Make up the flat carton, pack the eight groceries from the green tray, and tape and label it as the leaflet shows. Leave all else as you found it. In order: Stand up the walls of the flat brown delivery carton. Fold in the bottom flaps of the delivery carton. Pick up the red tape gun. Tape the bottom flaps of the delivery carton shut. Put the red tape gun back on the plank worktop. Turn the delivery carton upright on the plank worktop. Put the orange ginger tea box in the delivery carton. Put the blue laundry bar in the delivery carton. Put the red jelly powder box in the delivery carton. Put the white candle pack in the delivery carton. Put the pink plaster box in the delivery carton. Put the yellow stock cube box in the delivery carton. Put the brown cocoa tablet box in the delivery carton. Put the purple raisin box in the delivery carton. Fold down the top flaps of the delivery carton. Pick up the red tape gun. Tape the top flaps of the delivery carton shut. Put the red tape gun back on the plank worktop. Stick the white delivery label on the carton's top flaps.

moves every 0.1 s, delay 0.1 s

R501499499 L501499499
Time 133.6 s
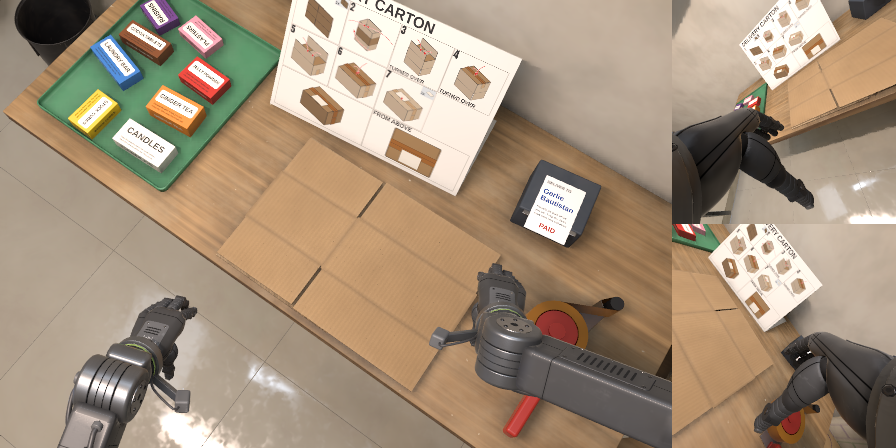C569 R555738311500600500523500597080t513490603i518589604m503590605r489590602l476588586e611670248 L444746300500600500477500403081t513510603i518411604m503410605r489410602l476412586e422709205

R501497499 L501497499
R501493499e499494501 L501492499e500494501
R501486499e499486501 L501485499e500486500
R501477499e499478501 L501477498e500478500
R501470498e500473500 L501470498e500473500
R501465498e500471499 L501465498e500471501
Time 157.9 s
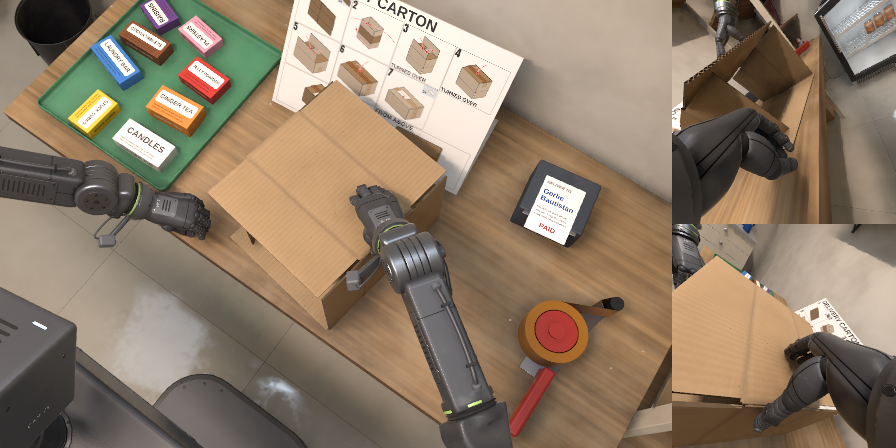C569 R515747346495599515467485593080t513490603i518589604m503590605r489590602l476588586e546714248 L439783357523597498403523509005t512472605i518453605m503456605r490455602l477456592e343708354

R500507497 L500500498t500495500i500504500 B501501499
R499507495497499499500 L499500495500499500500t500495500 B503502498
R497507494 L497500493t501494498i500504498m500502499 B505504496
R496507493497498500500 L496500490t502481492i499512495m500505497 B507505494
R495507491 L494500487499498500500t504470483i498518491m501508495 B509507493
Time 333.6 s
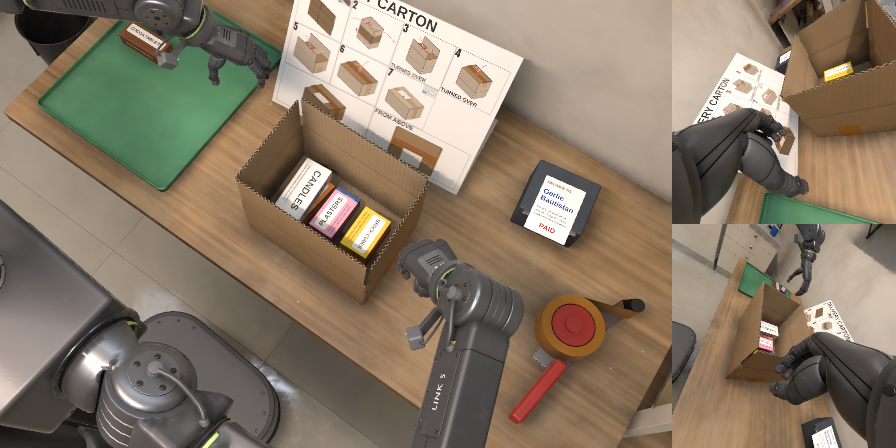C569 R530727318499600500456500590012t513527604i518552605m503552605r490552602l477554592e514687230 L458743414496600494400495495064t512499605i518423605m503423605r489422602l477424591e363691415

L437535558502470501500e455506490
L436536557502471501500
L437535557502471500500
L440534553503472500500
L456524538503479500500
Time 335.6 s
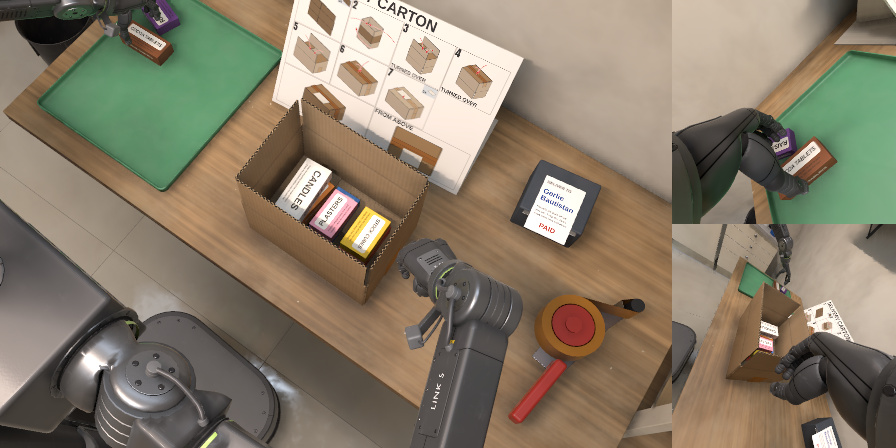C569 R530727318500600500456500590012t513527604i518552605m503552605r490552602l477554592e514687230 L404773464500600499440499420064t512499605i518423605m503423605r489422602l477424591e334698407

hold
hold
hold
L494523504t500499500i500501500r500503500l499500500e510507504
L490543507t500495501i500504501m500501500e516514505
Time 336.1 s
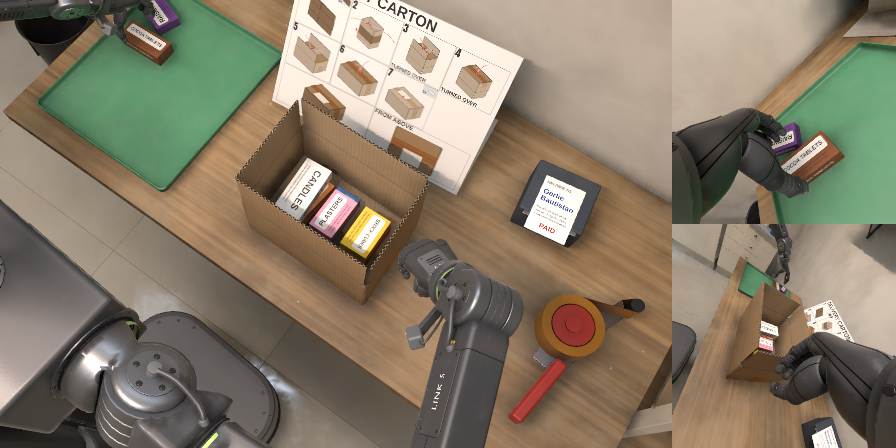C569 R530727318500600500456500590012t513527604i518552605m503552605r490552602l477554592e514687230 L403774465500600500442500418064t512499605i518423605m503423605r489422602l477424591e333699406

L490548506t500499500i500503500m500502500r500501500l500499500e517517505
L494537504t500499500m500501500r500504500l500501500e514515503
L497521501t500495500i500503500m500502500l500501500e509510502
Lt500498500i500503500m500505500r500504500l500504500
Lt500493500i500508500m500510500r500508500l500508500
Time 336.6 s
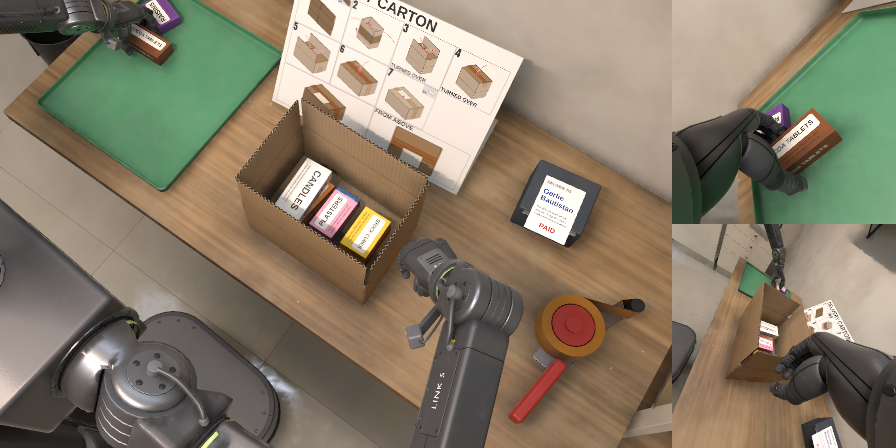C569 R530727318500600500456500590012t513527604i518552605m503552605r490552602l477554592e514687230 L400788467500600499442500418056t513495605i518427605m503425605r490428602l477427592e338703408

Lt500492500i500510500m500512500r500505500l500504500
Lt500491500i500505500m500505500r500505500l500504500
Lt500493500i500505500m500505500r500505500l500503500
Lt500497499i500502499m500501499r500506500l500505500
Lt501490498i500506499m500503499
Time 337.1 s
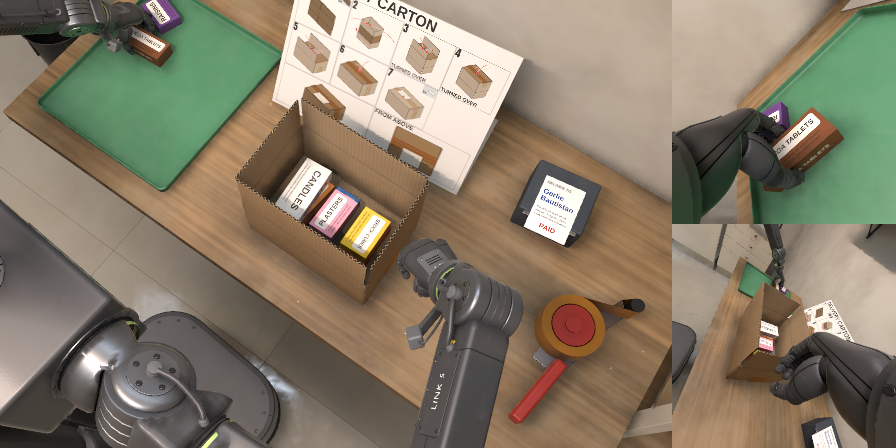C569 R530727318500600500456500590012t513527604i518552605m503552605r490552602l477554592e514687230 L400789467500600500442500418042t512489605i518434606m503434606r490435603l477434592e338704408

Lt501483497i500509499m500505499r500503499
L500498499m500504499
L500492499t500481497i500511499m500506499r500503499l500503500
L500483499m500506499r500502500l500504500
L499470499i500511498
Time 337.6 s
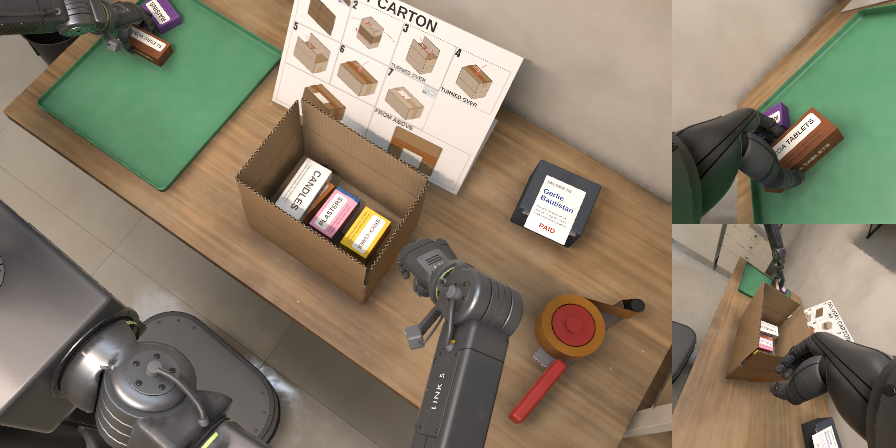C569 R530727318500600500456500590012t513527604i518552605m503552605r490552602l477554592e514687230 L400788467500600500442500418040t513488605i518435606m503436605r489437602l477438592e338704408

L501457498l500499500
L510440490501507501500t500480496l500500499
L522428479500515502500
L537428463499523502500
L548434450497527502500e499479502
